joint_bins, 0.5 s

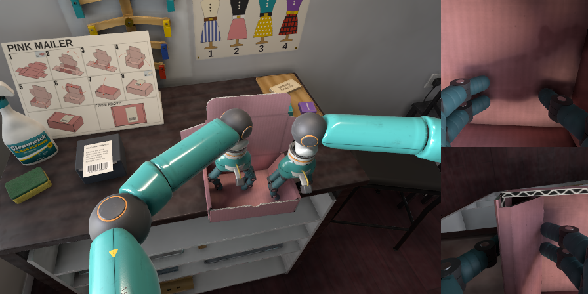R joints 97 48 -80 94 94 -84 -20, 486 -105 31, 0 -2 -100, 7 100 -2, 33, tips 0 -16 146, 12 35 147, -12 34 147. L joints 93 32 -70 71 85 -89 -37, 544 42 20, 0 -1 -100, 8 100 -1, 51, tips 0 34 146, 12 -34 147, -12 -34 147. Torso joints 469. Base. Camera 139 172 662, 64 -15 -75, -21 -98 1

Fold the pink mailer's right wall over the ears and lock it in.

114 146 142 140 134 149 118 0 128 146 117 128 110 124 128 110 124 128 128 128 128 128 128 128 112 128 128 128 128 129 127 128 129 128 128 128 128 128
